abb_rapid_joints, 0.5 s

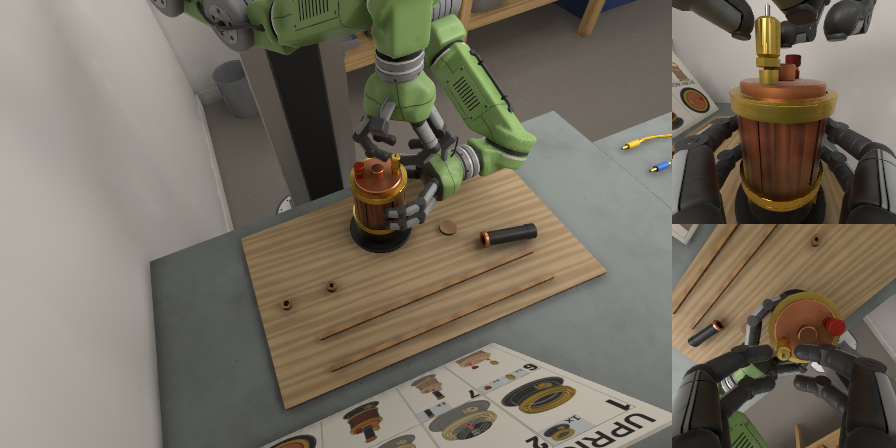R joints -30 2 68 44 62 -150 -136, 490 37 185, 0 0 -100, -67 -74 0, 20, tips 19 -18 131, 18 18 131, -18 18 130, -18 -17 130. L joints 7 4 39 23 124 -118 14, 490 -1 100, 0 -100 -4, -100 0 0, 79, tips 18 45 146, 18 -50 147, -18 -50 146, -18 45 146. Torso joints 804. Base. Camera 880 -155 620, -58 10 -81, 35 93 -13
T_ROB_R: MoveAbsJ [-29.9,1.5,68.3,44.0,61.5,-149.8,-136.2], vmax, fine, tool0;
T_ROB_R: g_MoveTo 20.0;
T_ROB_R: Set_thumb [18.5,-18.0,131.0];
T_ROB_R: Set_index [18.4,18.1,130.7];
T_ROB_R: Set_middle [-18.4,17.6,130.3];
T_ROB_R: Set_ring [-18.4,-17.4,130.3];
T_ROB_L: MoveAbsJ [7.3,3.7,38.8,22.6,124.4,-117.9,14.3], vmax, fine, tool0;
T_ROB_L: g_MoveTo 79.0;
T_ROB_L: Set_thumb [18.4,45.4,146.1];
T_ROB_L: Set_index [18.4,-49.6,147.0];
T_ROB_L: Set_middle [-18.4,-49.7,146.4];
T_ROB_L: Set_ring [-18.4,45.4,146.3];
Set_torso [803.7];
Set_base [0.0,0.0,0.0];

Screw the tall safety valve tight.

T_ROB_R: MoveAbsJ [-29.6,1.1,68.0,45.9,64.2,-152.8,-147.8], vmax, fine, tool0;
T_ROB_R: g_MoveTo 20.1;
T_ROB_R: Set_thumb [18.5,-18.7,131.0];
T_ROB_R: Set_index [18.4,18.7,130.3];
T_ROB_R: Set_middle [-18.4,17.7,130.3];
T_ROB_R: Set_ring [-18.4,-17.1,130.3];
T_ROB_L: MoveAbsJ [7.3,2.7,40.0,23.2,124.5,-118.0,15.2], vmax, fine, tool0;
T_ROB_L: g_MoveTo 64.1;
T_ROB_L: Set_thumb [18.4,14.4,139.4];
T_ROB_L: Set_index [18.4,-0.6,136.6];
T_ROB_L: Set_middle [-18.4,-0.7,135.3];
T_ROB_L: Set_ring [-18.4,-1.6,132.4];
Set_torso [799.9];
